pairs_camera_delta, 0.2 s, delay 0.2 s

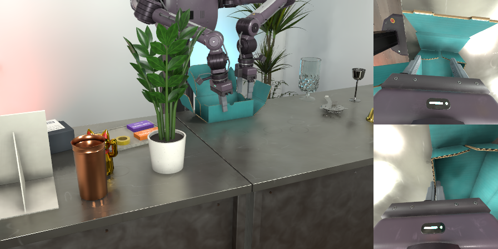R 153 -66 1711, 17 90 41, -39 -32 86, 3. L 252 -139 1820, 0 93 37, 39 34 -86, 76. Base. Camera 603, -1 -93 -36

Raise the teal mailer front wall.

R: position x=+0 y=+6 z=+4 rotation rx=+0.1 ry=-0.3 rz=+0.0 grip=-2 | L: position x=+3 y=+10 z=-3 rotation rx=-1.2 ry=-0.4 rz=-0.5 grip=-6 | base forward=+0 left=+0 turn_left=+0.0
